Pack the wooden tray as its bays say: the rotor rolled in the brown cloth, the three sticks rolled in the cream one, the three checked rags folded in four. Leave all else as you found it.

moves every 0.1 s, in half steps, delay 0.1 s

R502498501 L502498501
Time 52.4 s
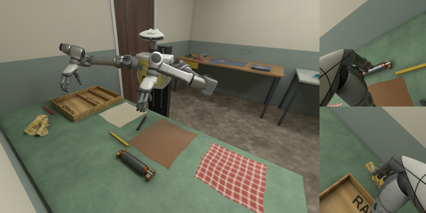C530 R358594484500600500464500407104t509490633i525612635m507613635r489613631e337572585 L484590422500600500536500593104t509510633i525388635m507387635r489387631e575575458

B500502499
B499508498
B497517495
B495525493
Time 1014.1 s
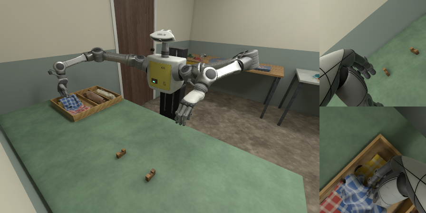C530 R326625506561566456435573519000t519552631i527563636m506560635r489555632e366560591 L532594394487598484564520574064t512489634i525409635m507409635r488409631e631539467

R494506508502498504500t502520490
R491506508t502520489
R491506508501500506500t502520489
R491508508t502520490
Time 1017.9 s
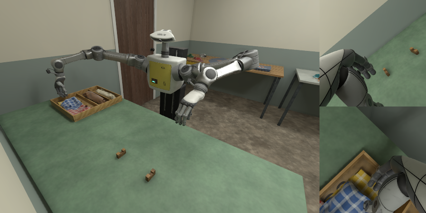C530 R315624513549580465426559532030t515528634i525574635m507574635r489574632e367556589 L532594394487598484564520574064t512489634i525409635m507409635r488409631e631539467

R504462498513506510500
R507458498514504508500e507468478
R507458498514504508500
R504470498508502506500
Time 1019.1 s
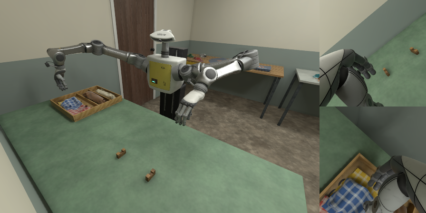C530 R323607509537589475424545546034t515526634i525576635m507576635r489576632e369544585 L532594394487598484564520574064t512489634i525409635m507409635r488409631e631539467

R558472471504504501500t500499500i500501500m500501500r500501500
R559476470t499496500i500504500m500505500r500504500
R560478468t500499500i500501500m500501500r500501500
R560478468t499496500i500504500m500504500r500504500
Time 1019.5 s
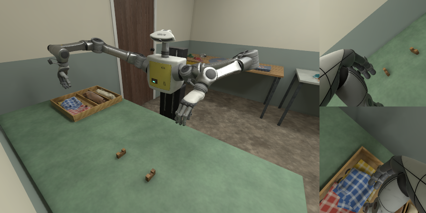C530 R335601502535590476425543550040t514523634i525579635m507579635r489580632e371540583 L532594394487598485564520574064t512489634i525409635m507409635r488409631e631539467

R562480469t500499500i500501500m500501500r500501500
R562482469500500500500t499496500i500504500m500504500r500504500e508482473
R563484468t500499500i500501500m500501500r500501500
R564486466t499496500i500504500m500504500r500504500
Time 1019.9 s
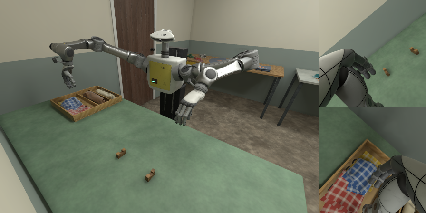C530 R348597495535590476425543550046t513520634i525582635m507582635r489583632e372536579 L532594394487598485564520574064t512489634i525409635m507409635r488409631e631539467

R564488466t500499500i500501500m500501500r500501500
R567490466502498501500t499496500i500504500m500504500r500504500
R563494468t499496500i500504500
R540498481i500503500
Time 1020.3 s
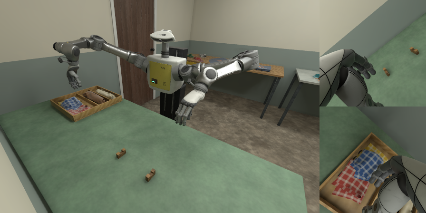C530 R362595488535591477424542550052t513517634i525585635m507586635r489586632e374534573 L532594394487598484564520574064t512489634i525409635m507409635r488409631e631539467

R514498495
hold
hold
hold
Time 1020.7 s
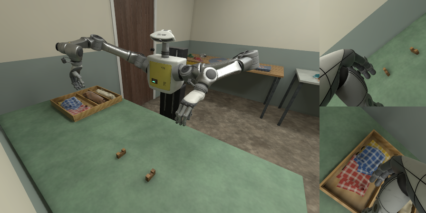C530 R367594485535591477424541550058t512513634i525588635m507588635r489588632e374533570 L532594393487598485564520574064t512489634i525409635m507409635r488409631e631539467

hold
R468510518500502500500m499501500r500501500
R435522536502502501500i500501500
R421528543502502501500m500501500
